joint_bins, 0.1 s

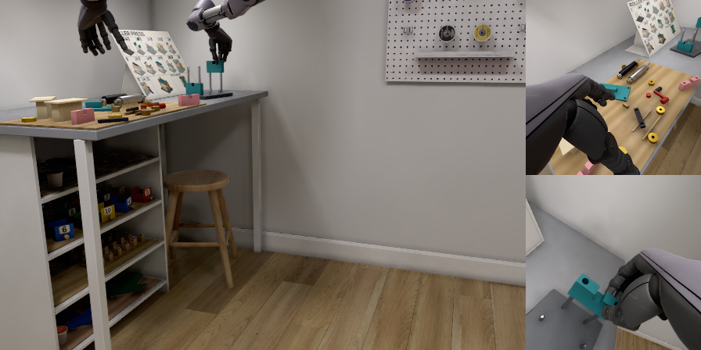R joints 2 18 76 -21 -74 88, 414 -521 944, 1 -3 -100, 12 -99 3, 11, tips 15 33 124, 22 60 125, 5 59 125, -12 43 56, -28 40 51. L joints -55 14 135 38 -46 -8, 159 199 1003, -11 -40 -91, -98 21 3, 96, tips 15 12 123, 26 -105 124, 5 -106 125, -16 -106 122, -40 -102 103. Torso joints 767. Base. Camera -1013 1113 998, 58 -78 -24, -81 -59 -1

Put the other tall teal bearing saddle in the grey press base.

130 126 116 124 137 132 0 128 128 129 128 128 128 128 127 128 128 128 128 128 128 128 128 128 128 128 128 128 255 128 128 128 128 128 128 128 128 128 128 128 128 128 128 128 128 128 128 128
